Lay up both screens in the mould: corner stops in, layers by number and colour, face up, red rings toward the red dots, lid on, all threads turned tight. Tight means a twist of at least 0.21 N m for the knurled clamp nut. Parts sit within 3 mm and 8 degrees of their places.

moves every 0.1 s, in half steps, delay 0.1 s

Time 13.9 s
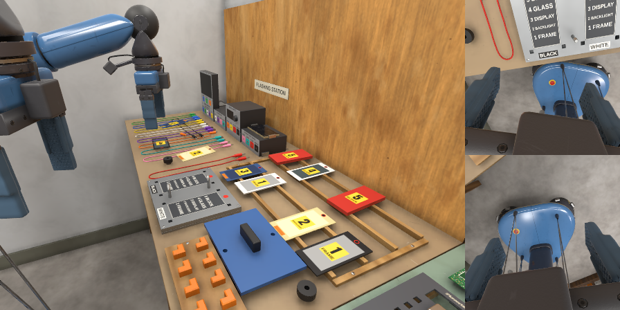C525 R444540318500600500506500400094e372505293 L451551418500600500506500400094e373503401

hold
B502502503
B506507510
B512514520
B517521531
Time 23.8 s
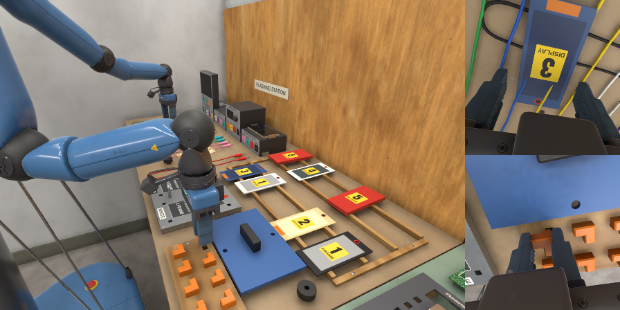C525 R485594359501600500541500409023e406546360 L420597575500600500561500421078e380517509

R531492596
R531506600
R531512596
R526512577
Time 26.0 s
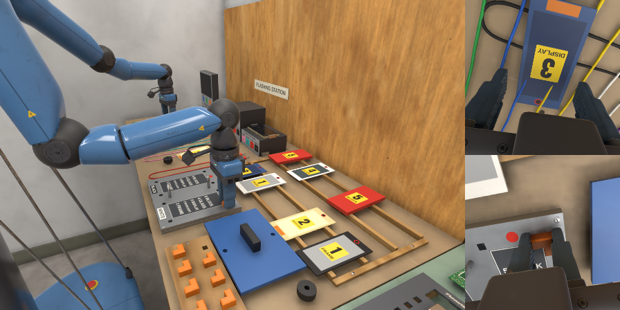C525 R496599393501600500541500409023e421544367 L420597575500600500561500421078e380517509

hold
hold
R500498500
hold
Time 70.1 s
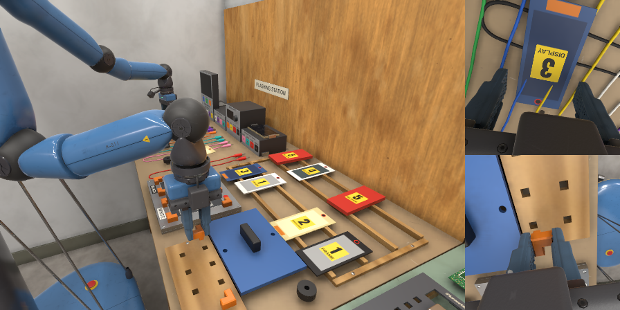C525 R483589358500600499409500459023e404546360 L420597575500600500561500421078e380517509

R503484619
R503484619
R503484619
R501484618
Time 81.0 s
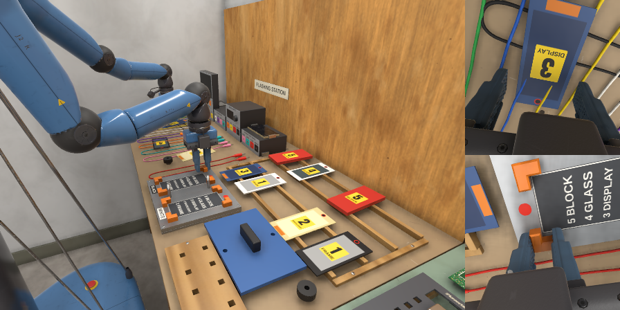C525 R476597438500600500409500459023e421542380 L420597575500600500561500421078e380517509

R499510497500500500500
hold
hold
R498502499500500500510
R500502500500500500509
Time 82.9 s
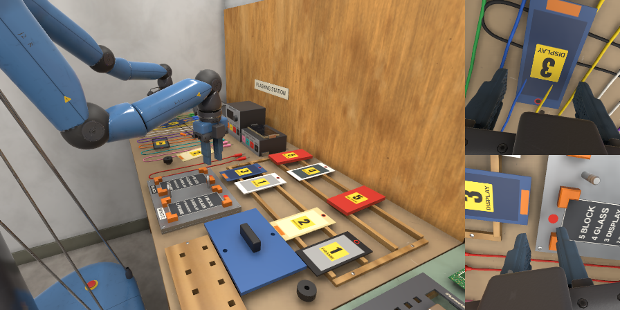C525 R488588433500600501432501426032e427540381 L420597575500600500561500421078e380517509

R589510464498408499534
R587510465500408500500
R584510466501412498500
R577510468501420498500
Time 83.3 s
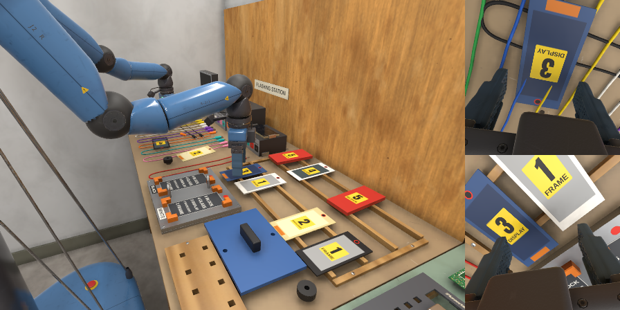C525 R508591425499600500495500400078e440535383 L420597575500600500561500421078e380517509

R554512476498442499500
R533514487498466499500
R512510496501484498500
hold
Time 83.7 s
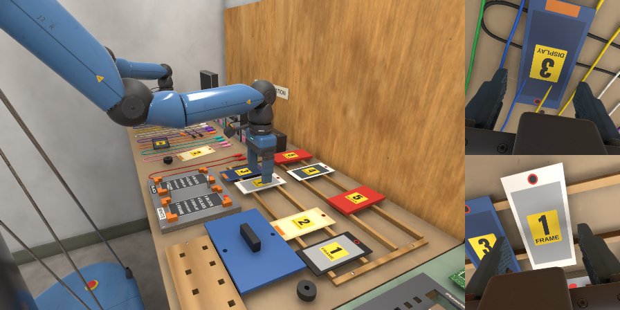C525 R520594420499600500539500408078e449529384 L420597575500600500561500421078e380517509

hold
R500498500
R500502500
R501512498
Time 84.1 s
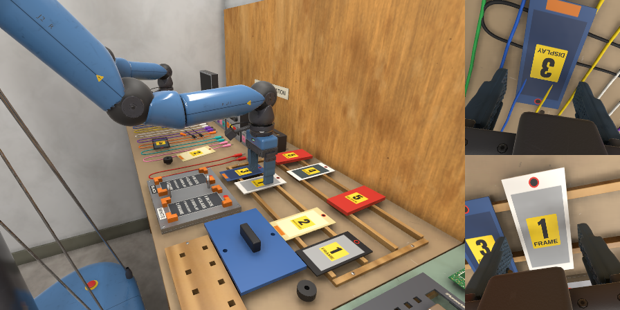C525 R520594420500600500541500409078e449529384 L420597575500600500561500421078e380517509

R499522497
R499524497
R501520498
R501512498
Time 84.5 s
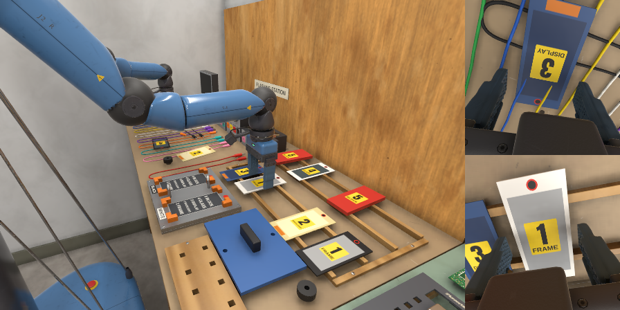C525 R521598419500600500541500409078e449529384 L420597575500600500561500421078e380517509

R500504500
hold
R498498499500500500482
hold
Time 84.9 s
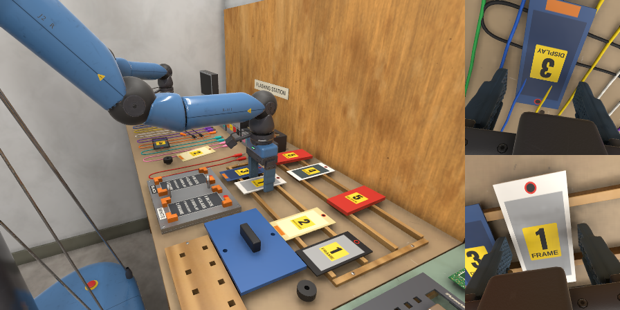C525 R521600419500600500541500409078e450529384 L420597575500600500561500421078e380517509

hold
R500500500
hold
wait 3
R500492500
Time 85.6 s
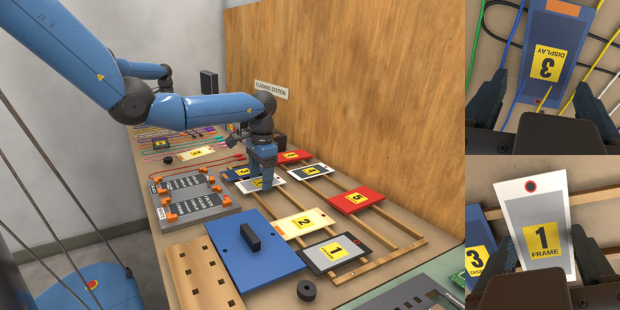C525 R521600419500600500541500409065e450529384 L420597575500600500561500421078e380517509

R496480499
R477460487
R451444472
R423450455
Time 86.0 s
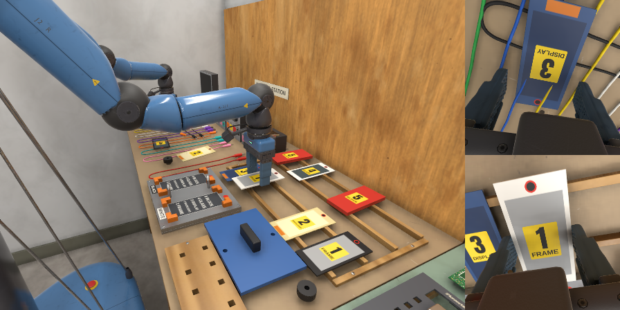C525 R519595418500600500541500409065e447531383 L420597575500600499561500421078e380517509

R401464442
R389478437
R391486438
R400496443
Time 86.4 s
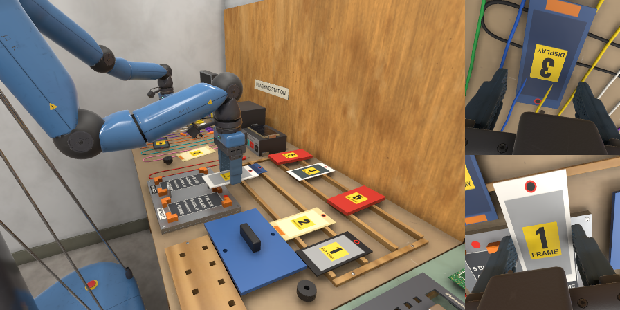C525 R496586405501600501541500409065e427542372 L420597575500600499561500421078e380517509

R412508450
R434520461
R453528473
R474534485
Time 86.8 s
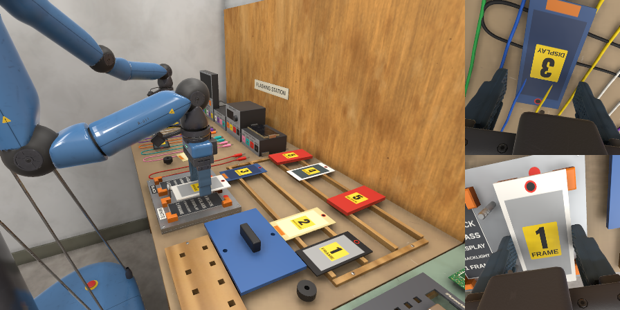C525 R479589395500600500541500409065e409546363 L420597575500600500561500421078e380517509

R490534494
R497522497
hold
hold
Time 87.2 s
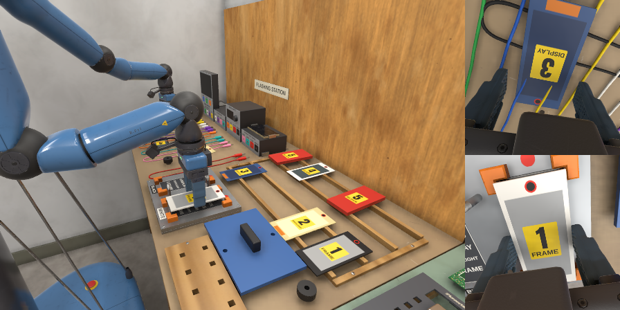C525 R476595394500600500541500409065e404546361 L420597575500600500561500421078e380517509

hold
R500508500
R502518501
R500520500
R500518500
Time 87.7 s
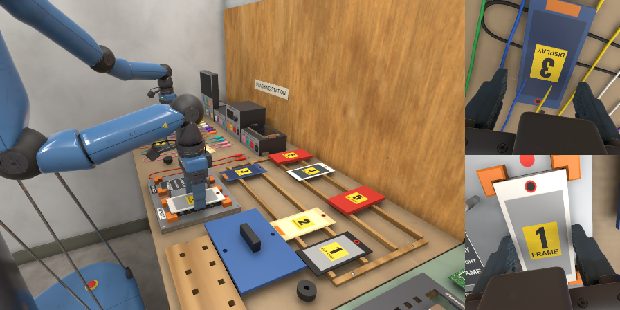C525 R476597394500600500541500409065e404546361 L420597575500600500561500421078e380517509

R500512500
hold
hold
R500500500500500500511
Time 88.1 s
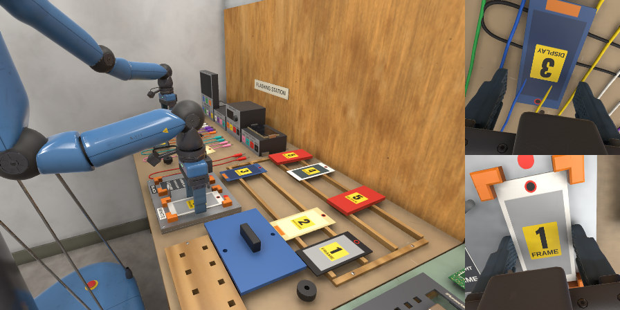C525 R476599394500600500541500409065e404546361 L420597575500600500561500421078e380517509

hold
hold
hold
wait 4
R498490499
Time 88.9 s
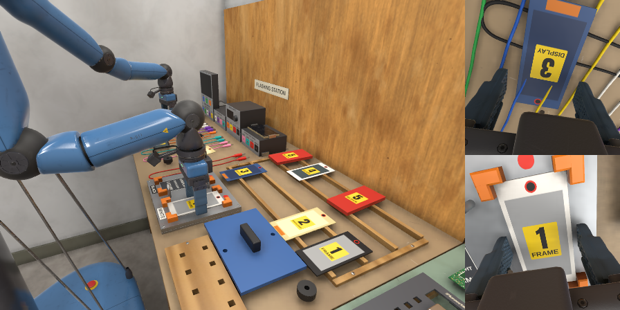C525 R476599394500600500541500409076e404546361 L420597575500600500561500421078e380517509

R503476497
R520458487
R543446472
R567458455
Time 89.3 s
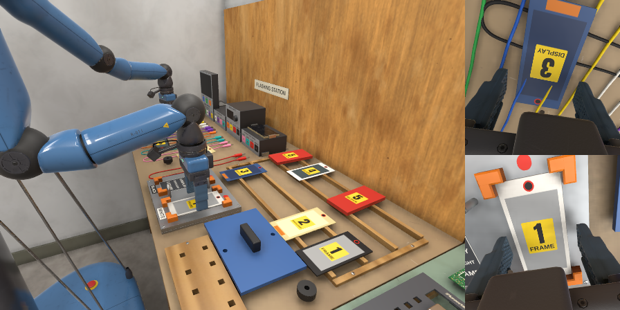C525 R478594393500600500541500409076e405546361 L420597575500600500561500421078e380517509

R589478443
R598494437
R598502436
R596504437
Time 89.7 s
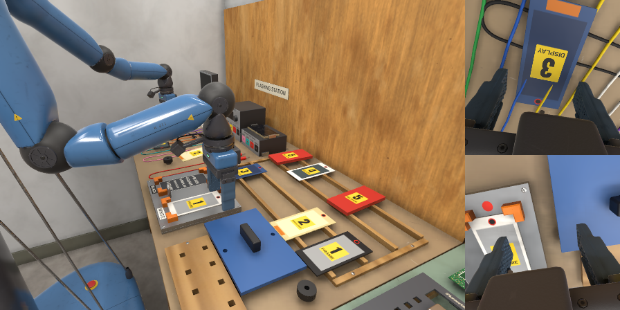C525 R496588381500600501541501409076e420545364 L420597575500600500561500421078e380517509

R596504437
R598504436
R598504436
R598506437
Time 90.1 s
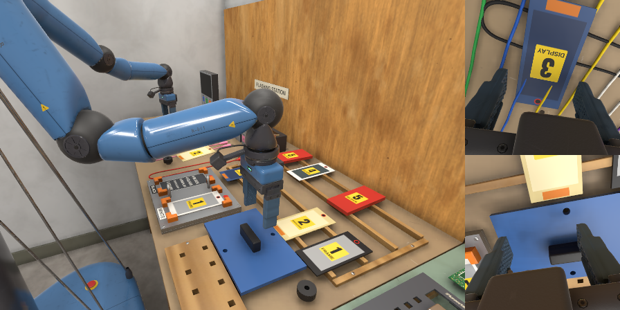C525 R518589367499600501541501409076e438539362 L420597575500600500561500421078e380517509

R597508439
R586508446
R570510454
R548516470
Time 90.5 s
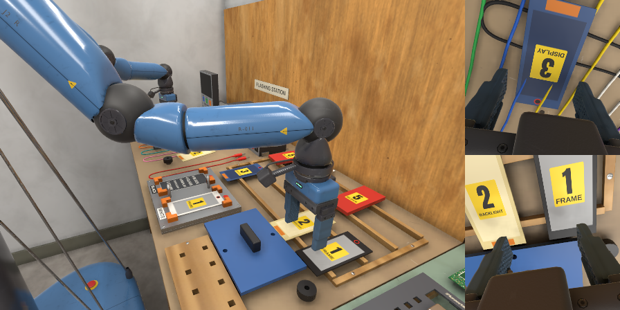C525 R536591355499600501541501409076e459526357 L420597575500600500561500421078e380517509

R530516484
R514510492
hold
hold
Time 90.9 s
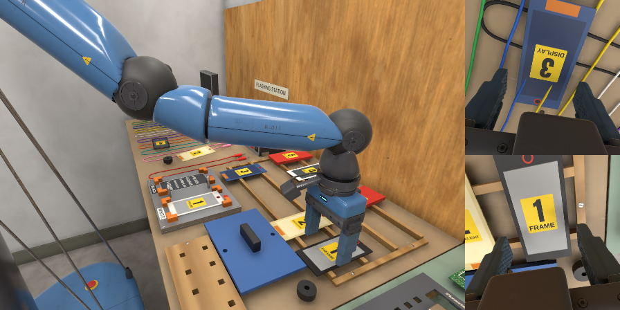C525 R546594348500600500541500409076e468517355 L420597575500600500561500421078e380517509

hold
hold
hold
R499502502
hold
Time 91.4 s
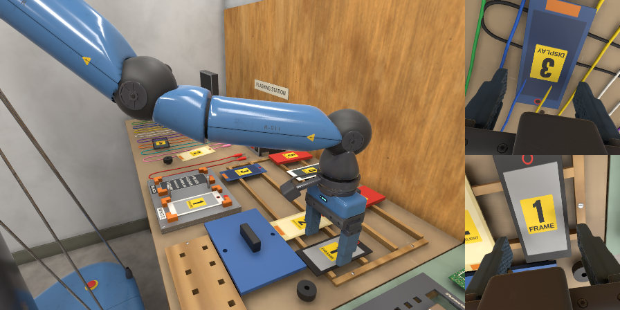C525 R546594349500600500541500409076e468518355 L420597575500600500561500421078e380517509

hold
hold
R503510499
R504522500
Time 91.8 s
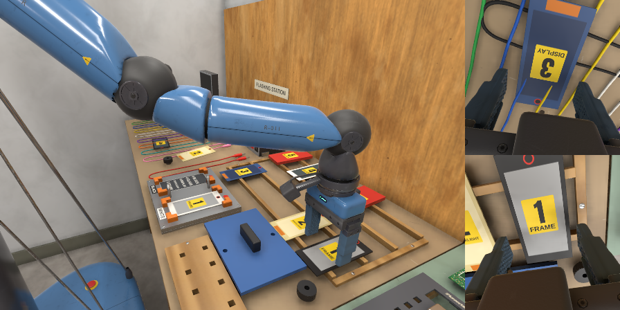C525 R546595349500600500541500409076e468518355 L420597575500600500561500421078e380517509

R504524500
R504522500
hold
R500502500
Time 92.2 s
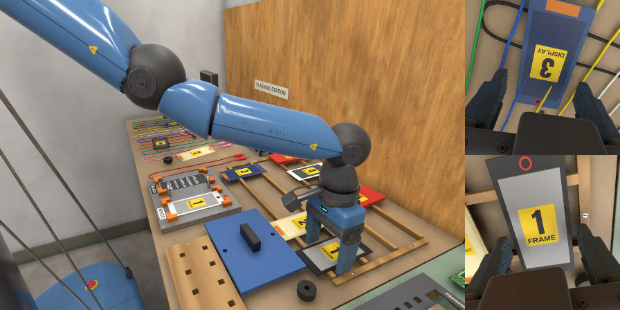C525 R546600349500600500541500409076e472513355 L420597575500600500561500421078e380517509

hold
R498500499500500500484
hold
hold
hold
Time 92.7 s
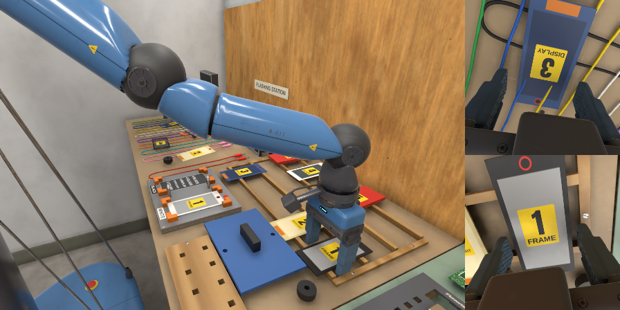C525 R546600349500600500541500409076e472513355 L420597575500600500561500421078e380517509

R500498500
hold
hold
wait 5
R498490499
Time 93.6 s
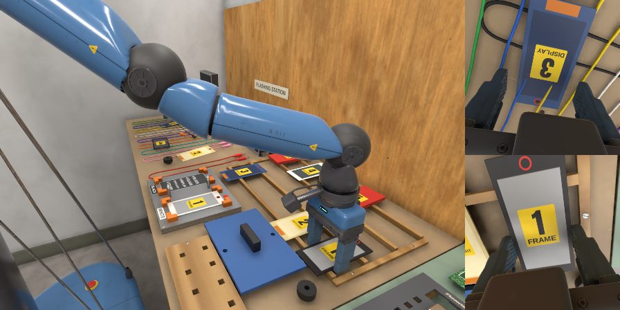C525 R547600349500600500541500409065e472513355 L420597575500600500561500421078e380517509

R497480501
R487462510
R475444520
R448454540
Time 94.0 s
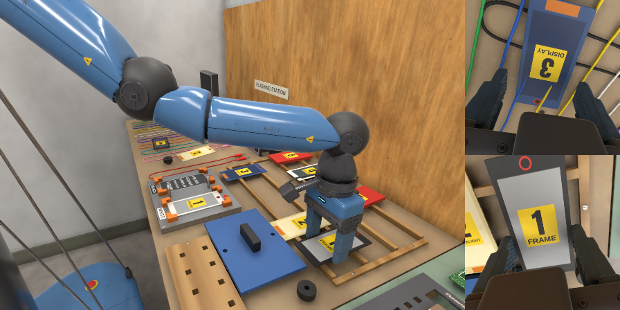C525 R545594350500600500541500409065e468518355 L420597575500600500561500421078e380517509

R422476562
R409490574
R405494579
R405496579
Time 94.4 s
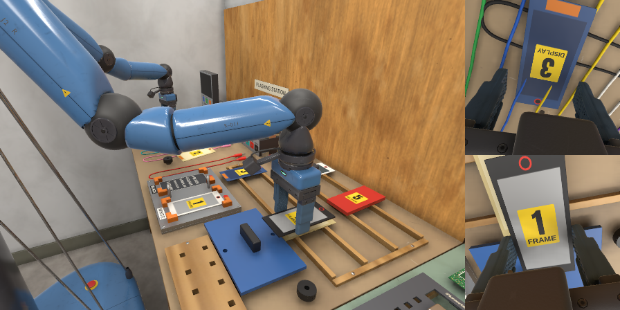C525 R528588364501600500541500409065e450532361 L420597575500600500561500421078e380517509

R405498579
R405498579
R403496578
R405496579
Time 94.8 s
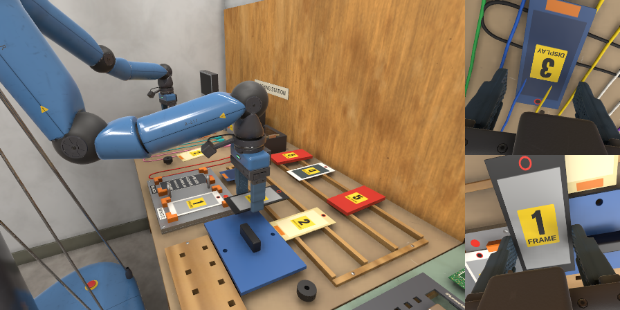C525 R507587381501600500541500409065e432541365 L420597575500600500561500421078e380517509

R405496579
R405496579
R405496577
R405496579
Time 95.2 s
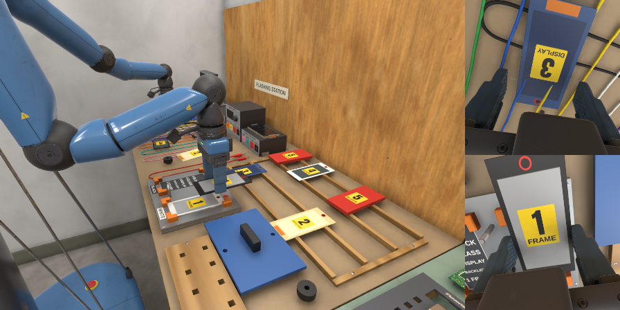C525 R487586398501600500541499409065e417545366 L420597575500600500561500421078e380517509

R405496579
R411500573
R418504567
R437516550
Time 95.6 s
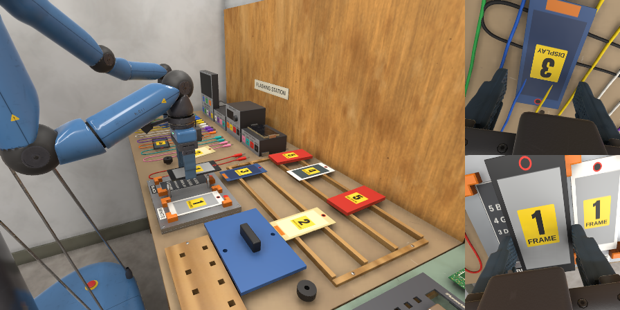C525 R467586414501600500541499409065e407546365 L420597575500600500561500421078e380517509

R462530532
R481538516
R493538506
R499526502
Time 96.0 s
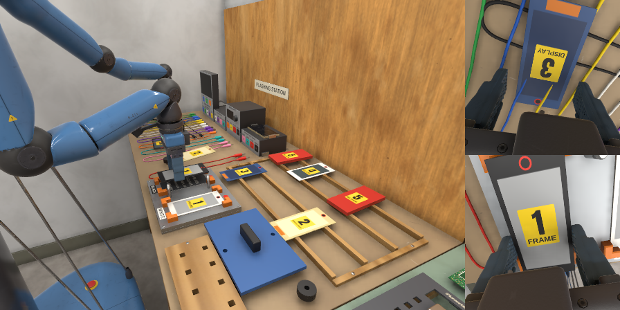C525 R459592420500600500541500409065e405546363 L420597575500600500561500421078e380517509

hold
hold
R501508498
R501516498
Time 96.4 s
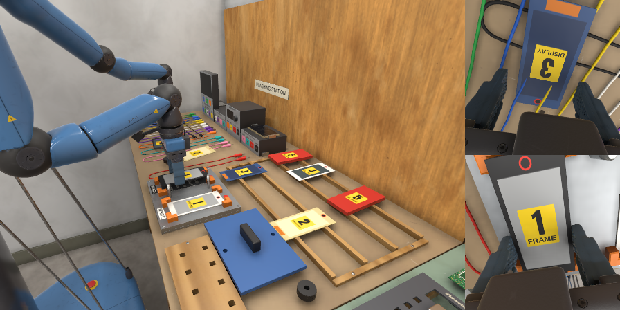C525 R459595420500600500541500409065e404546363 L420597575500600500561500421078e380517509

R501520498
R500518500
R498512499
hold
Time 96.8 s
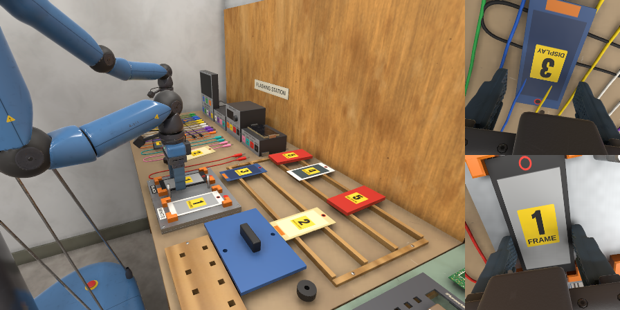C525 R459599420500600500541500409065e404546363 L420597575500600500561500421078e380517509

hold
hold
R500498500500500500511
hold
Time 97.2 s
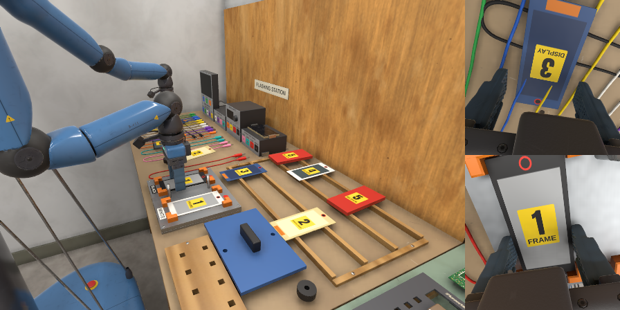C525 R459599420500600500541500409065e404546362 L420597575500600500561500421078e380517509

hold
R500500500
hold
hold
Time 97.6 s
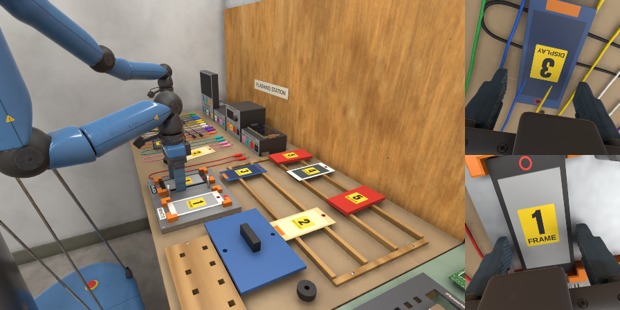C525 R459599420500600500541500409076e404546363 L420597575500600500561500421078e380517509

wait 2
R500490500
R500480506
R503474536500496500500
R506476571500494500500
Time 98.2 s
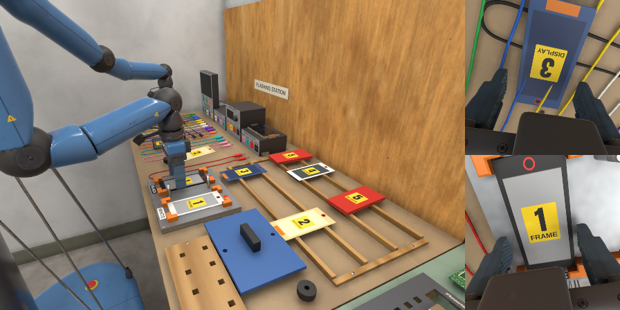C525 R459597421500600500541500409076e404546363 L420597575500600500561500421078e380517509

R508484600500492500500
R509494613500490500500
R510498618500488500500
R510500616500488500500
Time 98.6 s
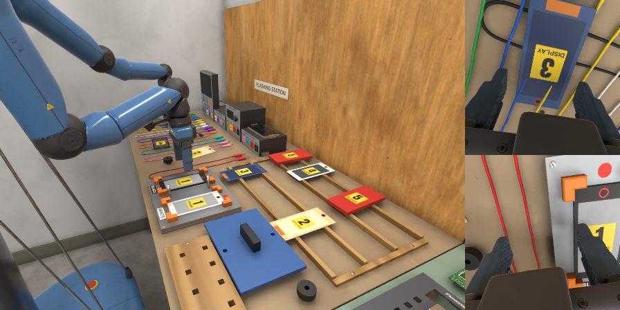C525 R461594441500600500546500411076e414544377 L420597575500600500561500421078e380517509

R510500616502490501500
R509500613502490501500
R507502602502490501500
R507504586502492501500
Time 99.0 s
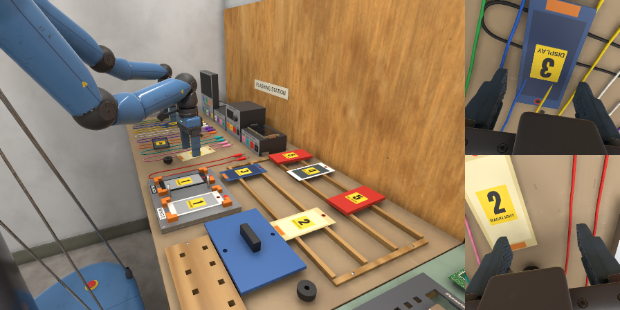C525 R463594469500600499554500416076e423536397 L420597575500600500561500421078e380517509

R506508562501494498500
R504508540501496498500
R502506518
hold
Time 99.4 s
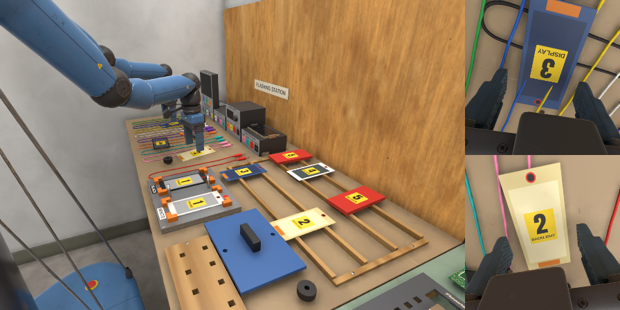C525 R464596482500600499558499418076e428526411 L420597575500600500561500421078e380517509

hold
hold
hold
R502512501506500502500
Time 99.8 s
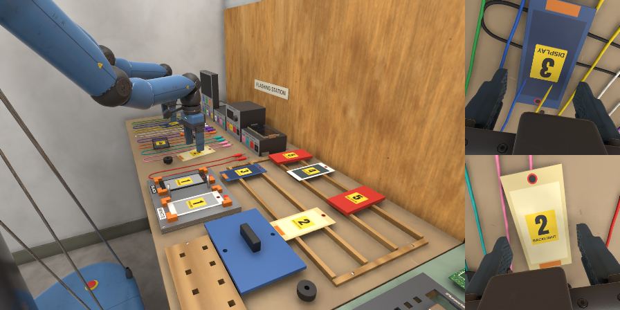C525 R464596482500600500558500418076e428526411 L420597575500600500561500421078e380517509

R504526501509500504500
R504530500509500504500
R503526499507500503500
R500516500
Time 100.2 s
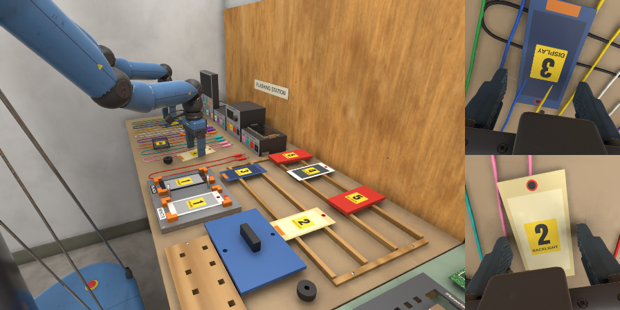C525 R465601482498600505558506418076e429526410 L420597575500600500561500421078e380517509

hold
hold
hold
R500500500502500501484
hold
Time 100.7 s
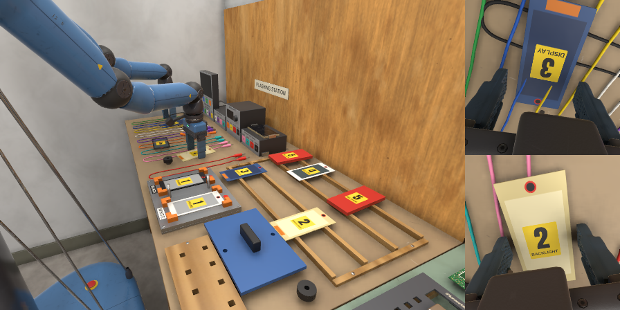C525 R465603482498600506558506418076e429526410 L420597575500600500561500421078e380517509

hold
hold
hold
hold
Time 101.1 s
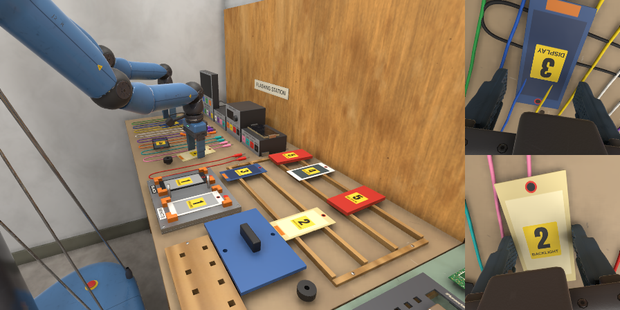C525 R465603482497600507557507418065e429527410 L420597575500600500561500421078e380517509

hold
hold
hold
hold
R500492500
